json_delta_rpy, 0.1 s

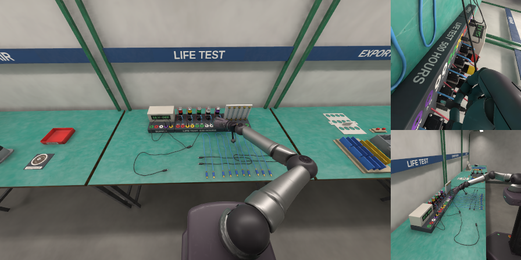R 740 -35 90, 90 1 -43, 0 100 2, 1, tips 18 34 107, 19 55 108, 6 45 63, -11 43 56, -22 42 51. Base. Camera 22 150 787, 67 -2 -74, -3 -100 0

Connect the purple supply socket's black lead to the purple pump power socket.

{"arm": {"position": {"x": 0.2, "y": 0.0, "z": 0.4}, "rotation": {"roll": -0.1, "pitch": -0.2, "yaw": -0.1}, "grip": 0.00, "thumb": {"thumb_x": -1.0, "thumb_y": -2.0, "thumb_z": 1.0}, "index": {"index_x": -1.0, "index_y": 2.0, "index_z": 2.5}}}
